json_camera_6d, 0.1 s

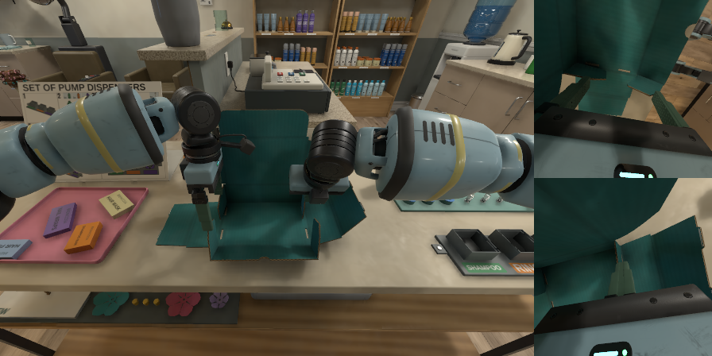R 103 46 512, 1 43 90, 100 1 -1, 0. L -119 61 463, 1 85 53, 2 53 -85, 109. Base. Camera 1226, 0 -78 -62
{"right": {"position": [0.103, 0.046, 0.512], "rotation": [0.018, -0.904, 0.427, 1.000, 0.014, -0.015], "gripper": 0.000}, "left": {"position": [-0.119, 0.061, 0.463], "rotation": [1.000, -0.019, 0.013, 0.021, 0.532, -0.847], "gripper": 0.109}, "base": [0.000, 0.000, 0.000]}

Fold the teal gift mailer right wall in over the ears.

{"right": {"position": [0.104, 0.051, 0.516], "rotation": [0.017, -0.898, 0.439, 1.000, 0.010, -0.018], "gripper": 0.000}, "left": {"position": [-0.118, 0.067, 0.469], "rotation": [1.000, -0.018, 0.014, 0.022, 0.531, -0.847], "gripper": 0.109}, "base": [0.000, 0.000, 0.000]}
